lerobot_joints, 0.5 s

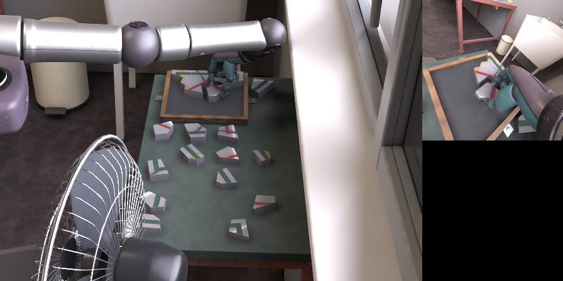R joints 3 98 83 16 -49 100 -90, 635 143 35, -29 -9 -95, -33 95 1, 21, tips 15 22 124, 15 70 125, 7 45 63, -10 43 56, -22 42 51. Torso joints 695. Base. Camera 235 -1382 1052, 20 77 -60, 97 -24 1
{"j1.pos": 3.2, "j2.pos": 97.5, "j3.pos": 83.0, "j4.pos": 16.3, "j5.pos": -49.3, "j6.pos": 100.2, "j7.pos": -89.7, "grip.pos": 21, "thumb_x.pos": 15.0, "thumb_y.pos": 22.0, "thumb_z.pos": 124.3, "index_x.pos": 15.4, "index_y.pos": 70.4, "index_z.pos": 125.3, "middle_x.pos": 6.7, "middle_y.pos": 44.9, "middle_z.pos": 62.8, "ring_x.pos": -10.1, "ring_y.pos": 43.1, "ring_z.pos": 55.8, "little_x.pos": -21.9, "little_y.pos": 42.1, "little_z.pos": 50.9, "t1.pos": 695.3, "forward.pos": 0.0, "left.pos": 0.0, "turn_left.pos": 0.0}

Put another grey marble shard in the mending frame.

{"j1.pos": 10.5, "j2.pos": 97.8, "j3.pos": 85.6, "j4.pos": 27.8, "j5.pos": -49.2, "j6.pos": 94.1, "j7.pos": -89.2, "grip.pos": 23, "thumb_x.pos": 15.3, "thumb_y.pos": 19.8, "thumb_z.pos": 124.3, "index_x.pos": 15.4, "index_y.pos": 72.6, "index_z.pos": 125.3, "middle_x.pos": 6.7, "middle_y.pos": 44.9, "middle_z.pos": 62.7, "ring_x.pos": -10.2, "ring_y.pos": 43.3, "ring_z.pos": 55.6, "little_x.pos": -21.3, "little_y.pos": 41.3, "little_z.pos": 51.2, "t1.pos": 694.5, "forward.pos": -0.1, "left.pos": 0.0, "turn_left.pos": 0.0}
